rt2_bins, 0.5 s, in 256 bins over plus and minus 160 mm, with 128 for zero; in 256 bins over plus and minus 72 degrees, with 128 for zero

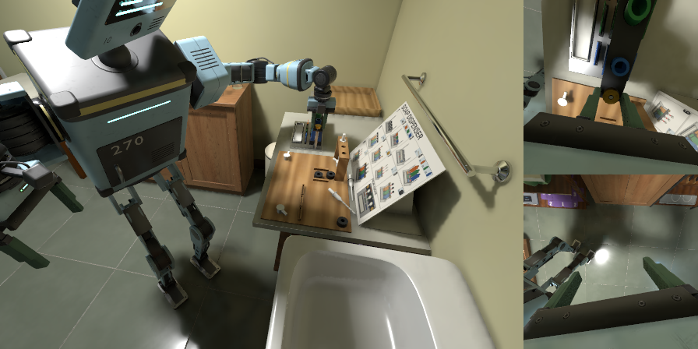R 363 -274 296, 10 12 -99, 75 -66 -1, 110. L 326 645 129, 1 1 -100, 83 56 1, 35. Base. Camera 823 -210 657, -54 54 -64, 72 70 -1

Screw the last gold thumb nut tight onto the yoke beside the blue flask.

0 128 128 128 128 128 128 0 128 128 128 127 129 232 173 128 128 128
